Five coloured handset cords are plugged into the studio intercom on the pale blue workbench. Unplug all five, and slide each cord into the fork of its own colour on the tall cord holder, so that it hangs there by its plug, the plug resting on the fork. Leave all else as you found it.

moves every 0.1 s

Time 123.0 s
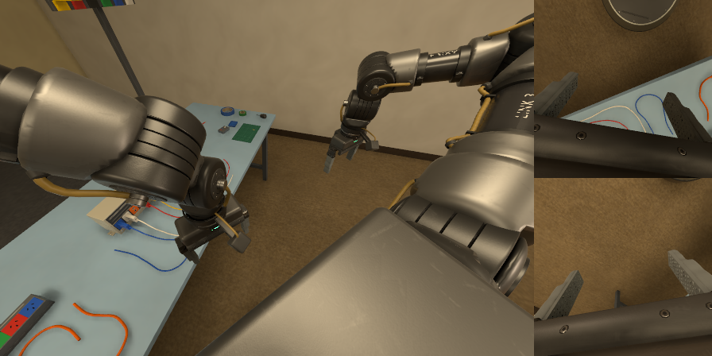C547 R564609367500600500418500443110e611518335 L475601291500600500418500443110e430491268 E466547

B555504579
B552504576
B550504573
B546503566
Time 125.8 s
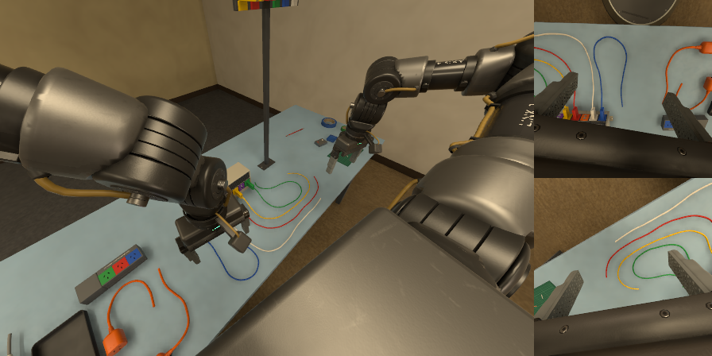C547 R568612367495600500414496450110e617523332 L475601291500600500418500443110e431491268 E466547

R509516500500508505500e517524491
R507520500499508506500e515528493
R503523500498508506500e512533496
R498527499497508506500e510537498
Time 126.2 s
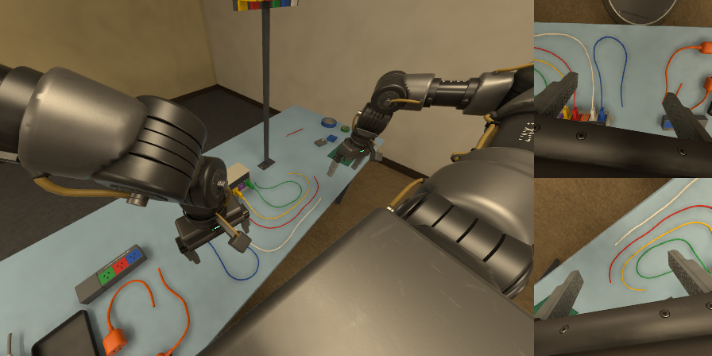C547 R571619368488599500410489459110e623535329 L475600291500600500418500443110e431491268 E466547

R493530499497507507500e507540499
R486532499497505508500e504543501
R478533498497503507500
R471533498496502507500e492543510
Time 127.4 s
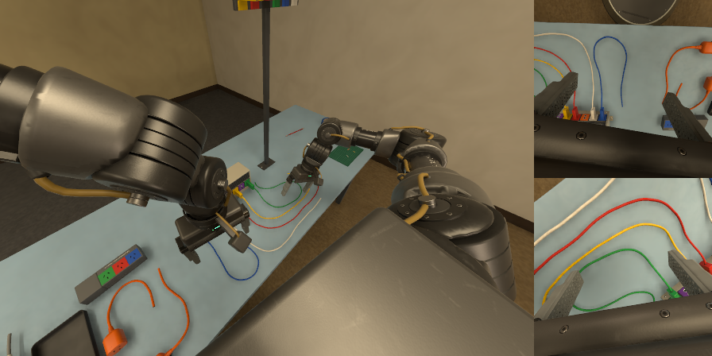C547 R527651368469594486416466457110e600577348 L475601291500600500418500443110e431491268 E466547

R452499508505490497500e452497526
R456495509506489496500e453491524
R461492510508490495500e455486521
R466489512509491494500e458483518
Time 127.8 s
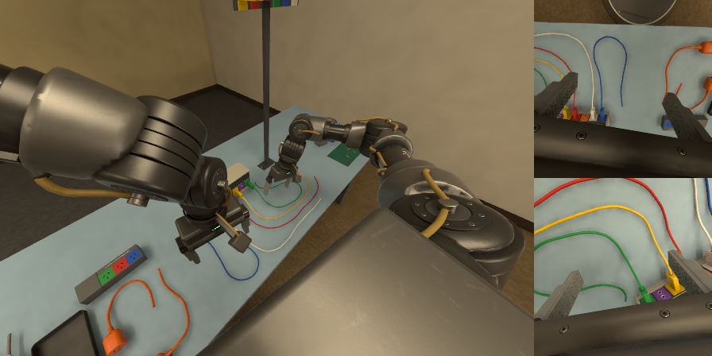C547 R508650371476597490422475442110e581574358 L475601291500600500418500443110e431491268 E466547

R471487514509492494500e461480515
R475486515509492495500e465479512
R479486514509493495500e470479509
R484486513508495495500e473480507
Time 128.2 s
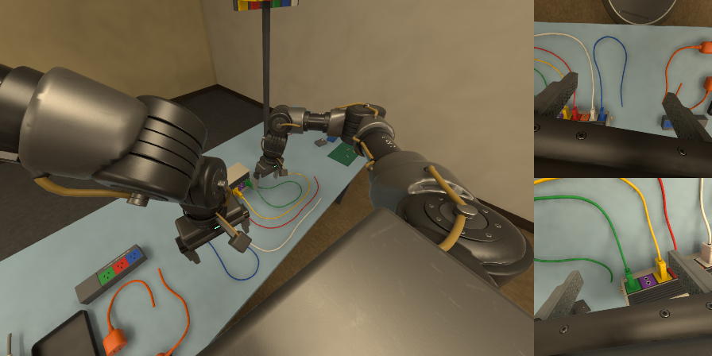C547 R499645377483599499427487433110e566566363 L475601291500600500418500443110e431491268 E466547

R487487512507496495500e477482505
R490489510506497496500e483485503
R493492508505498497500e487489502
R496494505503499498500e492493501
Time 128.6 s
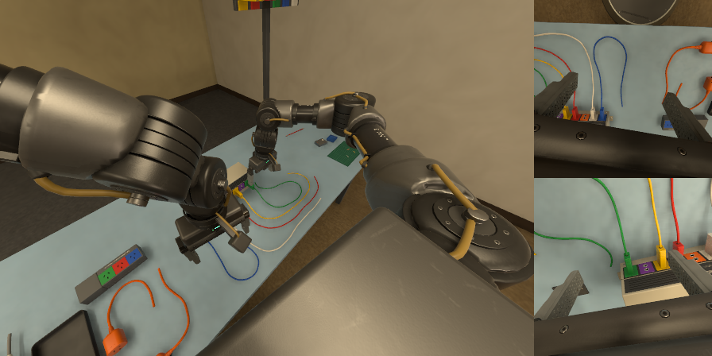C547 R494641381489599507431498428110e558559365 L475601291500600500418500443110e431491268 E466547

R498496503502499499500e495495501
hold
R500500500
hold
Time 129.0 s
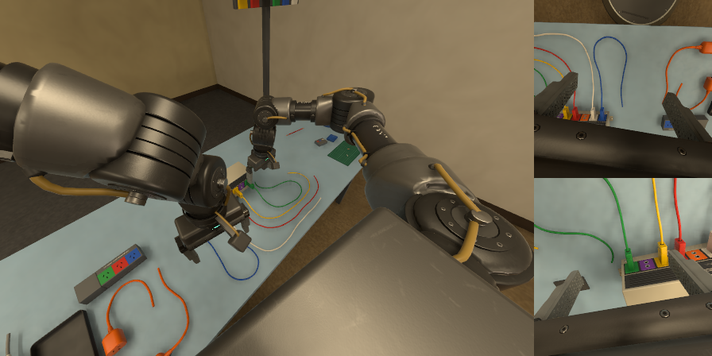C547 R493639383490599510431500427110e557557365 L475600291500600500418500443110e431490267 E466547

hold
E501498
E508482
E519455
E530430
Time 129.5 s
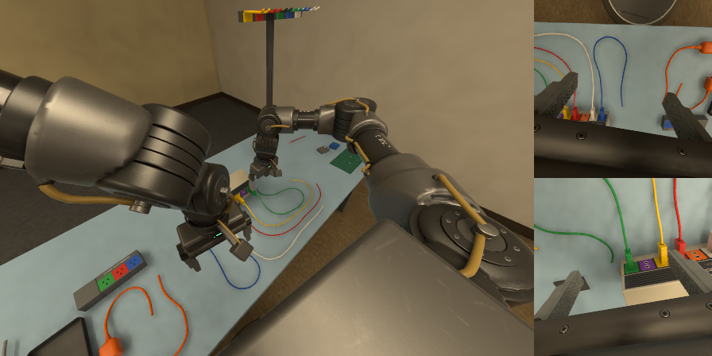C544 R497640382491599510429500429110e561559362 L477601291500600500416500446110e432492269 E467544

E534421
E528435
hold
hold
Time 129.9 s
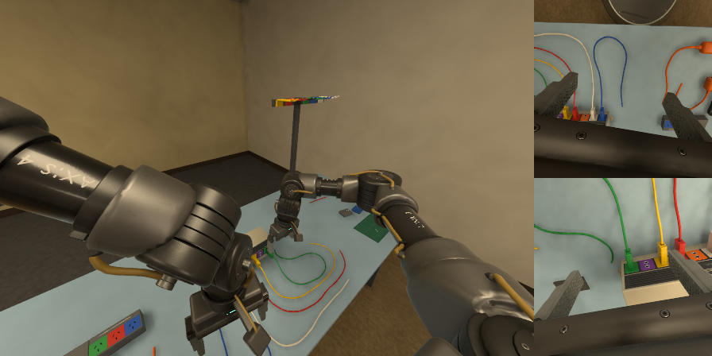C527 R516647379492599511421500438110e577565352 L485608291500600500410500456110e438498274 E474527

hold
hold
hold
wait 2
R496504503500500500460e497498500
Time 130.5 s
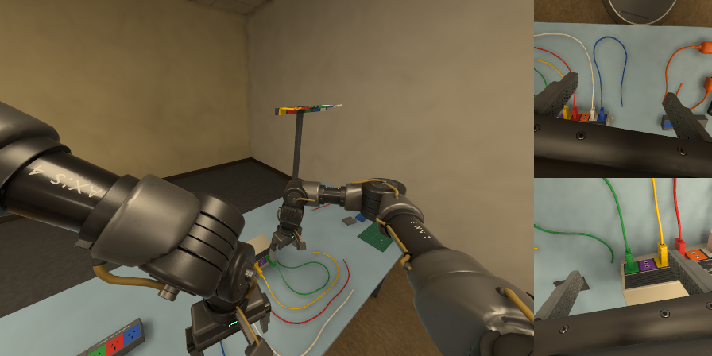C526 R517647379492599511421500439110e578566351 L485608291500600500410500457110e438499275 E475526

R493509507500500501460e489497503
R490513511500500500460
R488516513500500500460
R487517514500500500460
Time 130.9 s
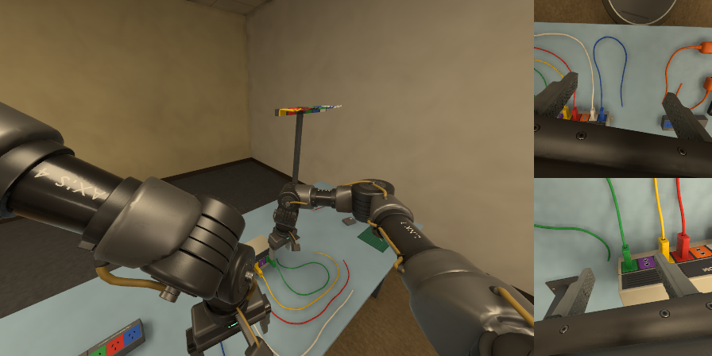C526 R513654383492599511421500439070e572567352 L485609291500600500410500457110e438499275 E475526

R488517514500500501460
R489517514500500500464
R489518513501501500500
R489519511
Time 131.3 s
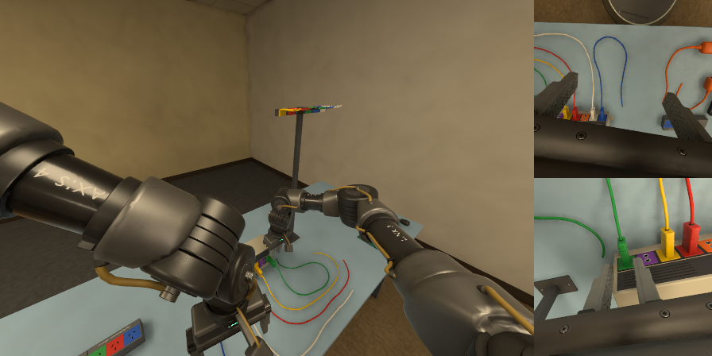C526 R509660388491599511420500439027e564572352 L485609291500600500410500457110e438499275 E475526

R492522509
R494523507
R496524505
R497524504
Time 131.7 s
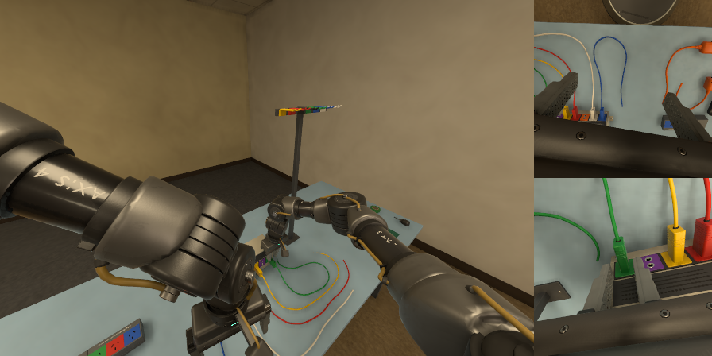C526 R506671392491599511420500440027e558577352 L485609291500600500410500457110e438499275 E475526

R498524503
R498521502500500500500
R498517501
R499509501
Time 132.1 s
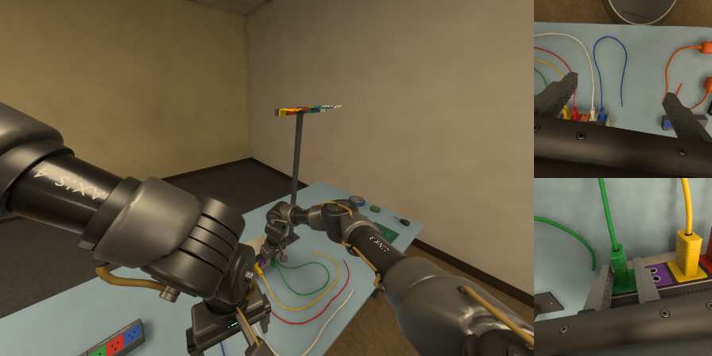C526 R505679393491599511420500440027e554583350 L485609291500600500410500457110e438499275 E475526

R500504500
hold
hold
hold
R500499500500500500473
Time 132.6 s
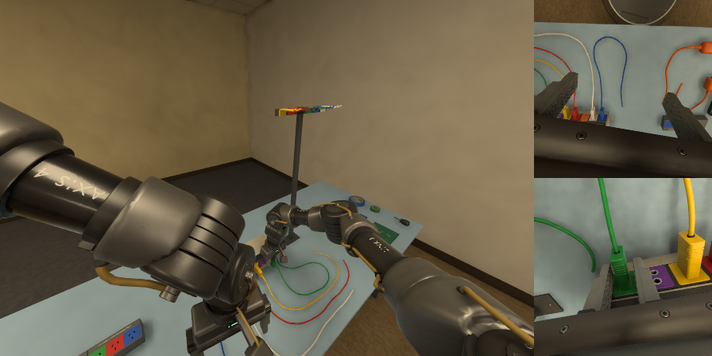C526 R505679393491599511420500440027e554584350 L485609291500600500410500457110e438499275 E475526

hold
hold
hold
hold
hold
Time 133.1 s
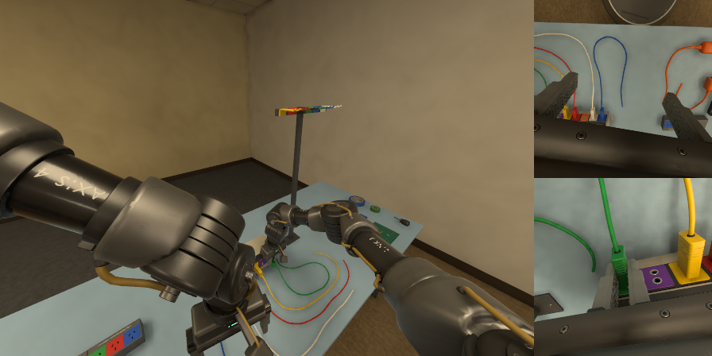C526 R505679393491599511420500440013e554584350 L485609291500600500410500457110e438499275 E475526

R502500497
R506500491
R512500483
R519499475
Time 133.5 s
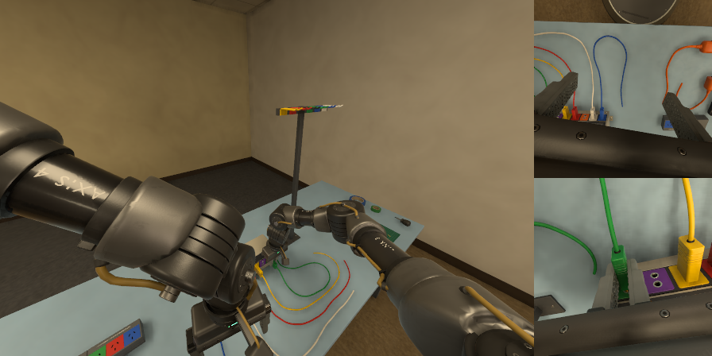C526 R508679389491599513420500440013e559583349 L485609291500600500410500457110e439499274 E475526

R523494471499499500500
R525484475501499501500
R521470489504499502500
R517456502506498503500e539473498
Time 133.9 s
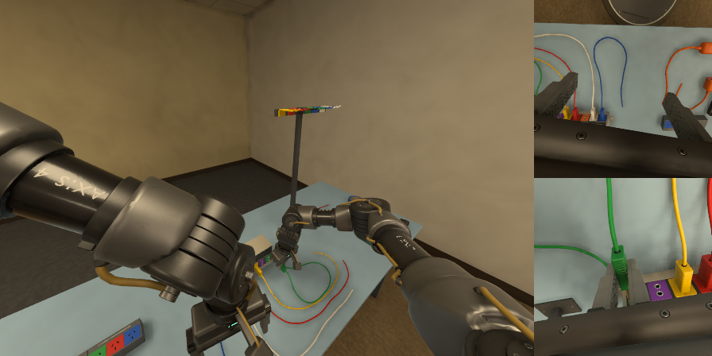C526 R516671383489598516421501439013e574581350 L485609291500600500410500457110e438499276 E475526

R514447510507498504500e537468497
R514443512507498505500
R515442511507498505500
R515442511508498505500
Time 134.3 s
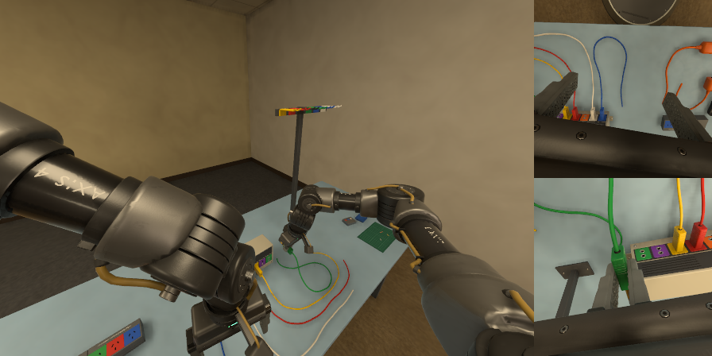C526 R522648387481595526423502437013e588569348 L485609291500600500410500457110e438499275 E475526

R514443512508498506500
R514443513509498506500e530475488
R514442512509498507500
R514442511510498507500
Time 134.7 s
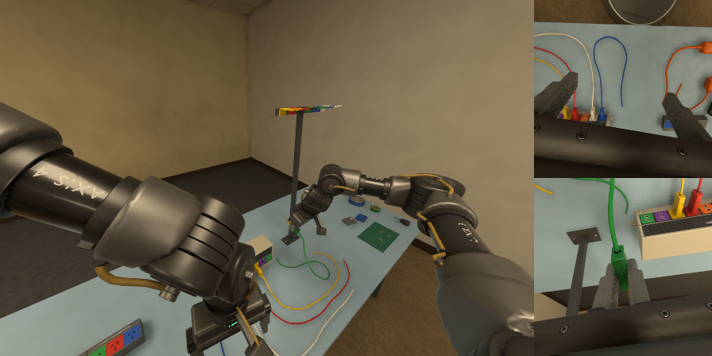C526 R528624392472589537424503435013e601559342 L485609291500600500410500457110e438499275 E475526

R514441512510499508500
R514442512511499508500
R514443512511499509500
R514442513512500510500
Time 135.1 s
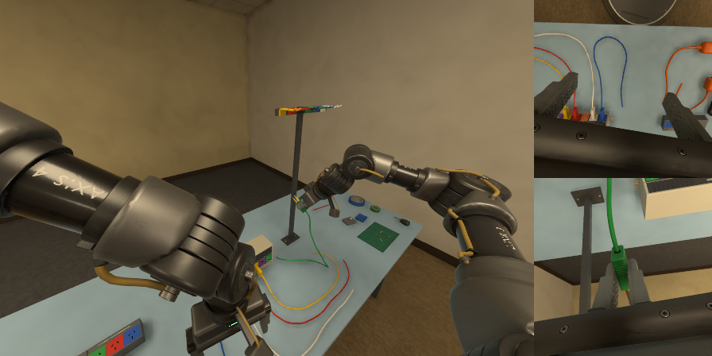C526 R534600397461578549425504434013e612554335 L485609291500600500410500457110e438499275 E475526

R513441512512500510500e523490481
R513440512513500511500e523492480
R513440512513500512500e521496481
R514440512514501512500e519500482
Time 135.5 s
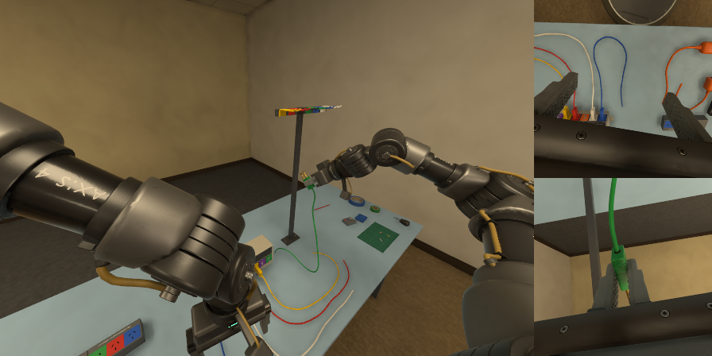C526 R540576402450561562424504435013e622551327 L485609291500600500410500457110e438499275 E475526

R514439512514501512500e517499483
R514440511514501512500e515498484
R515439511515501513500
R515439511515501513500
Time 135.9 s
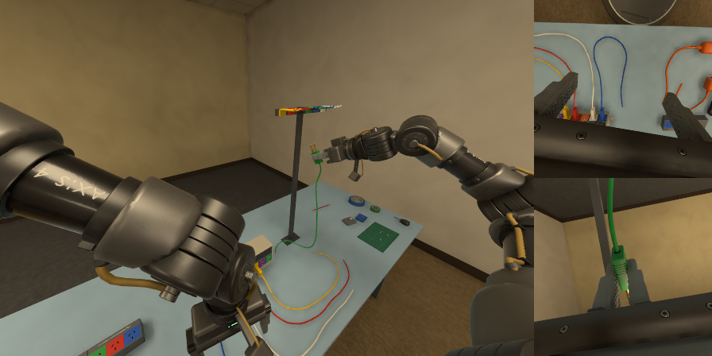C526 R546551407443538573422503437013e628551321 L485609291500600500410500457110e438499275 E475526

R515439511514500513500
R515438511514500513500
R515438511515501513500
R515439510515501513500
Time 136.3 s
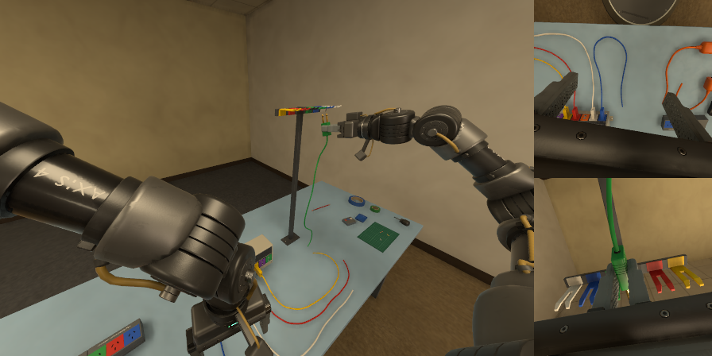C526 R552526411439512578422502438013e630551318 L485609291500600500410500457110e438499275 E475526

R515441509514501512500
R514444508513501512500
R511455507511501510500
R508468505508501507500e498497502
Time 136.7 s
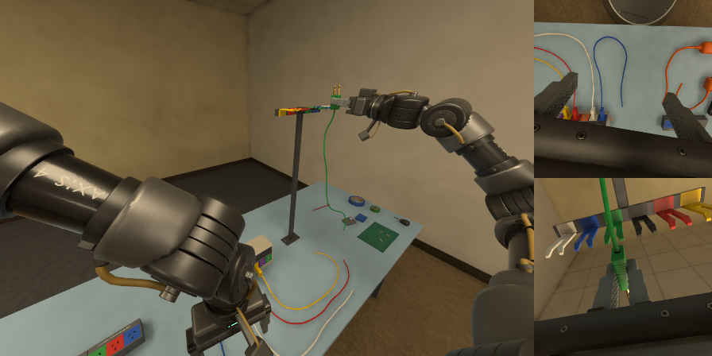C526 R557505415439490579421500439013e629550319 L485609291500600500410500457110e438499275 E475526

R505481503505500504500e500495499
R502491501502500502500e501497498
hold
hold
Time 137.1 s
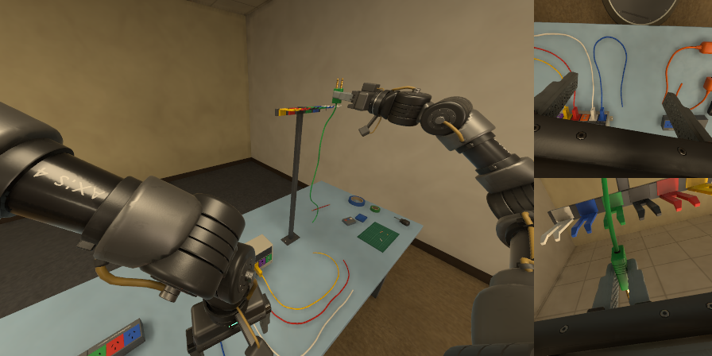C526 R558502415440486579421500439013e629549319 L485609291500600500410500457110e438499275 E475526

hold
hold
hold
hold
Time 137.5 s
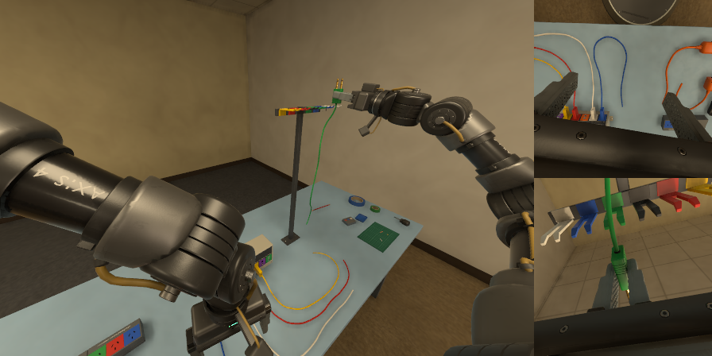C526 R558502415440486579421500439013e629549319 L485609291500600500410500457110e438499275 E475526

hold
hold
R496500504
R492501509
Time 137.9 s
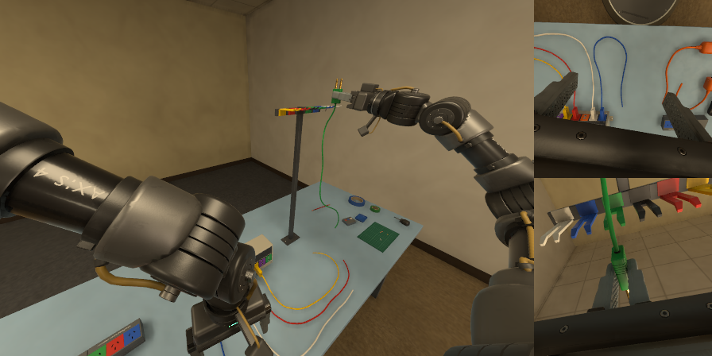C526 R558502416440486579421500439013e629549319 L485609291500600500410500457110e438499275 E475526

R488502515
R484503519
R483502521
R483502521
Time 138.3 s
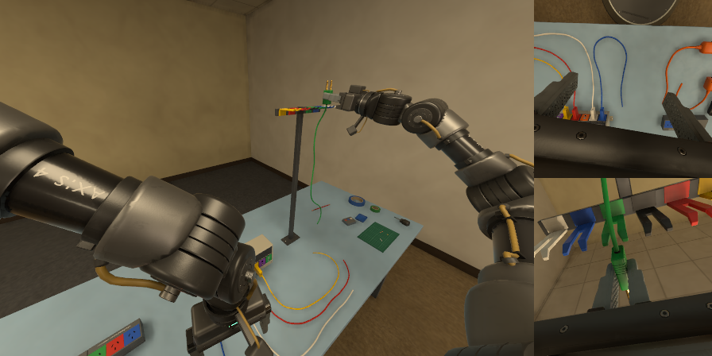C526 R552503424440486578421500439013e624547325 L485609291500600500410500457110e438499275 E475526

R484502520
R486504517
R491506511
R496508505
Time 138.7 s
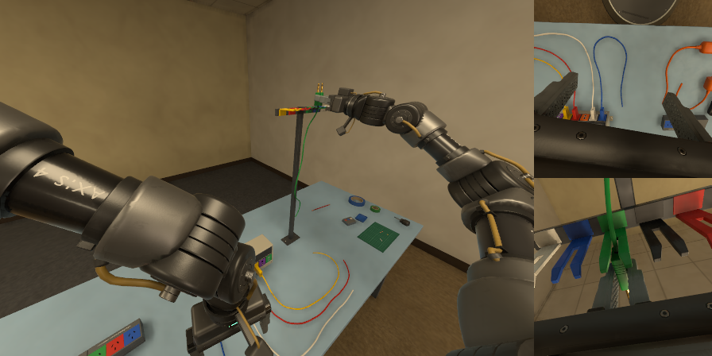C526 R547505430440486579421500439013e618547330 L485609291500600500410500457110e438499275 E475526

hold
hold
R500500499
hold
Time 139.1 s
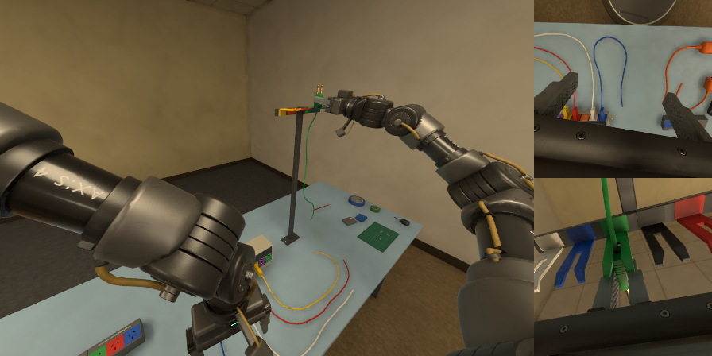C526 R547506431440486579421500439013e618548330 L485609291500600500410500457110e438499275 E475526

hold
hold
hold
hold
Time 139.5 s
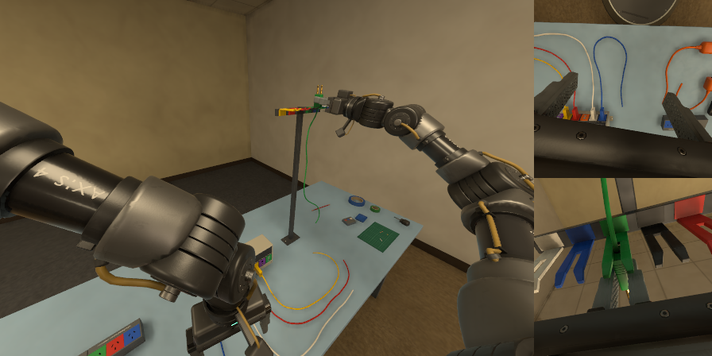C526 R547506431440486579421500439013e618548330 L485609291500600500410500457110e438499275 E475526

hold
R500500500500500500514
hold
hold
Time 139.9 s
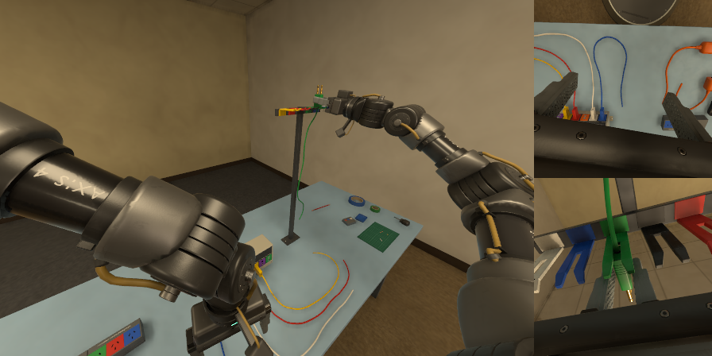C526 R547507431440486579421500439027e618548330 L485609291500600500410500457110e438499275 E475526

hold
hold
R503499494
R508499488
